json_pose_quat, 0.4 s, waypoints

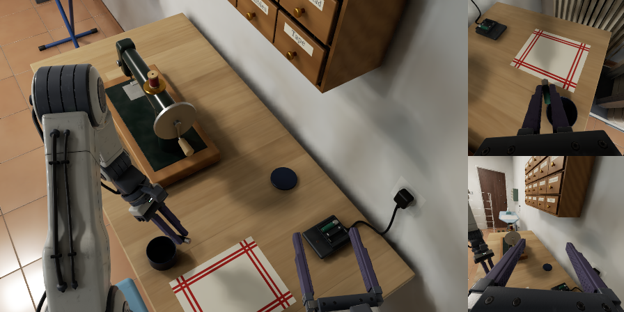R 647 111 418, 44 90 -7, 90 -44 1, 80. L 505 380 103, 31 -56 -77, -87 -50 2, 13. Camera 355 -49 1031, 33 49 -81, 85 -53 3
{"right": {"position": [0.647, 0.111, 0.418], "rotation": [0.358, -0.619, -0.390, -0.580], "gripper": 0.080}, "left": {"position": [0.505, 0.380, 0.103], "rotation": [0.178, 0.814, -0.469, 0.292], "gripper": 0.013}}

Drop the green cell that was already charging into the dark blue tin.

{"left": {"position": [0.458, 0.402, 0.087], "rotation": [0.189, 0.793, -0.493, 0.305], "gripper": 0.010}}
